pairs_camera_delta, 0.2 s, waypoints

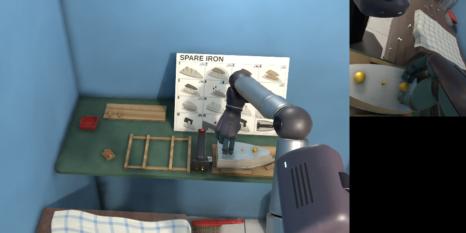R 196 108 1505, 0 74 68, -37 63 -68, 27, tips 15 25 124, 24 67 126, 6 67 125, -10 41 58, -22 41 52. Base. Camera 2014, 0 -74 -67

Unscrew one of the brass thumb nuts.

position x=+0 y=+0 z=+0 rotation rx=+0.0 ry=+0.2 rz=-0.1 grip=+1 thumb thumb_x=+0 thumb_y=+1 thumb_z=+0 index index_x=+0 index_y=+1 index_z=+0 middle middle_x=+0 middle_y=+1 middle_z=+0 ring ring_x=+0 ring_y=-1 ring_z=+7 little little_x=+1 little_y=-2 little_z=+4 | base forward=+0 left=+0 turn_left=+0.0
